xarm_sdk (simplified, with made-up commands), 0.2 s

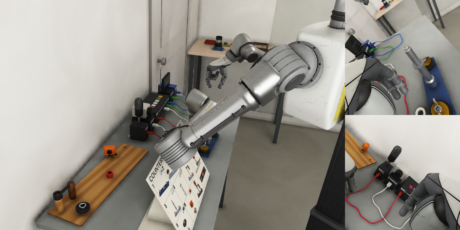R 580 -80 1099, 0 -1 -100, 78 63 -1, 16, tips 15 28 134, 16 73 135, 7 46 80, -11 43 71. L 512 93 945, 0 -1 -100, -71 71 0, 48, tips 13 -19 134, 26 -83 135, 7 -83 135, -11 -43 71. Base. Camera -338 1028 1703, 65 -59 -48, -66 -75 3
right.set_servo_cartesian([579.7, -80.0, 1098.8, -179.5, 0.4, 128.8])
right.set_gripper_position(127)
right.move_thumb(14.9, 28.0, 133.8)
right.move_index(16.1, 73.0, 135.3)
right.move_middle(7.0, 46.5, 80.1)
right.move_ring(-10.7, 43.4, 71.1)
left.set_servo_cartesian([511.6, 92.8, 945.4, -180.0, -0.4, -135.1])
left.set_gripper_position(394)
left.move_thumb(13.3, -18.7, 134.1)
left.move_index(25.9, -83.1, 135.4)
left.move_middle(6.9, -83.0, 135.2)
left.move_ring(-10.7, -43.2, 70.9)
base.move(0.0, 0.0, 0.0)

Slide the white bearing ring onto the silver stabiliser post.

right.set_servo_cartesian([579.7, -79.9, 1098.7, -179.4, 0.4, 128.8])
right.set_gripper_position(126)
right.move_thumb(14.4, 28.2, 133.8)
right.move_index(16.7, 72.7, 135.2)
right.move_middle(6.9, 46.6, 80.4)
right.move_ring(-10.7, 43.0, 71.5)
left.set_servo_cartesian([520.8, 87.4, 912.6, -179.8, 0.0, -125.6])
left.set_gripper_position(395)
left.move_thumb(13.0, -18.6, 134.0)
left.move_index(25.8, -83.1, 135.4)
left.move_middle(6.9, -83.0, 135.1)
left.move_ring(-10.7, -43.2, 71.0)
base.move(0.0, -0.1, 0.0)
